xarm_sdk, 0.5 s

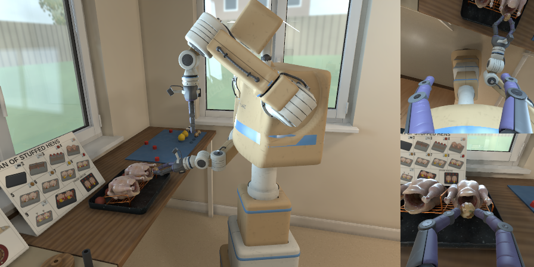R 452 -223 88, 91 -28 -31, -29 -96 -1, 25, tips 0 -21 146, 0 21 146. L 283 -21 373, 0 0 -100, 0 -100 0, 126, tips 0 75 146, 0 -74 147. Base. Camera 303 954 659, -5 -95 -32, -100 6 -3
right.set_servo_cartesian([452.2, -223.2, 88.0, -178.4, -72.1, -18.6])
right.set_gripper_position(172)
right.move_thumb(0.0, -21.0, 145.5)
right.move_index(0.0, 21.1, 146.4)
left.set_servo_cartesian([283.0, -20.8, 373.2, -180.0, 0.1, 0.0])
left.set_gripper_position(850)
left.move_thumb(0.0, 74.6, 146.0)
left.move_index(0.0, -74.0, 146.6)
base.move(0.0, 0.0, 0.0)

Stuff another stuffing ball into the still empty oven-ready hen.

right.set_servo_cartesian([486.1, -234.1, 73.6, -178.2, -71.6, -18.9])
right.set_gripper_position(72)
right.move_thumb(0.0, -15.3, 143.6)
right.move_index(0.0, 12.3, 143.3)
left.set_servo_cartesian([283.1, -20.9, 373.2, -180.0, 0.1, 0.0])
